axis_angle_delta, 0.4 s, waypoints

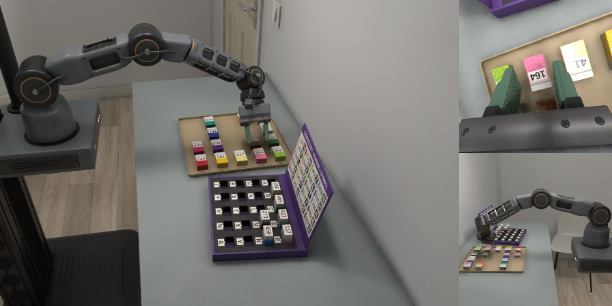R 675 -89 73, 2 -64 -76, -99 12 -12, 43. Base. Camera 383 -1138 804, 15 79 -59, 98 -18 2

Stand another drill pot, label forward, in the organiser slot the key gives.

position: 0.2 0.8 -1.2; rotation: -0.55 0.58 0.60 11.9
base: 0.0 0.0 0.0
